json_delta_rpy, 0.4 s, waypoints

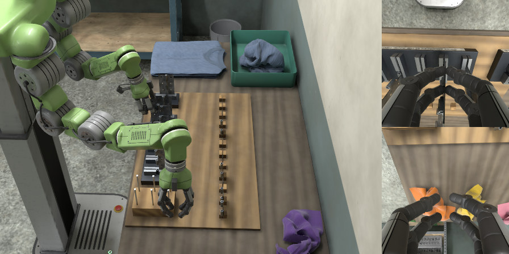R 508 -489 218, 0 -26 -97, 100 1 0, 13, tips 18 -15 146, 18 14 147, -18 15 147, -18 -14 147. L 365 59 135, 26 0 -97, 0 100 0, 0, tips 19 7 146, 18 -6 146, -18 -8 146, -18 7 147. Base. Camera 611 -1375 1369, -4 73 -68, 100 5 -2

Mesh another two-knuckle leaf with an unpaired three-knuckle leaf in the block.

{"right": {"position": {"x": -0.3, "y": 0.0, "z": 0.2}, "thumb": {"thumb_x": 0.0, "thumb_y": 0.7, "thumb_z": 0.0}, "index": {"index_x": 0.0, "index_y": -0.3, "index_z": 0.0}, "middle": {"middle_x": 0.0, "middle_y": -0.7, "middle_z": 0.1}, "ring": {"ring_x": 0.0, "ring_y": 0.2, "ring_z": 0.1}}, "left": {"position": {"x": 1.2, "y": -3.5, "z": -6.2}, "rotation": {"roll": -0.3, "pitch": -0.1, "yaw": 0.0}, "thumb": {"thumb_x": 0.0, "thumb_y": -2.1, "thumb_z": -0.9}, "index": {"index_x": 0.0, "index_y": 4.5, "index_z": -2.2}, "middle": {"middle_x": 0.0, "middle_y": 4.3, "middle_z": -2.0}, "ring": {"ring_x": 0.0, "ring_y": -4.6, "ring_z": -2.1}}}
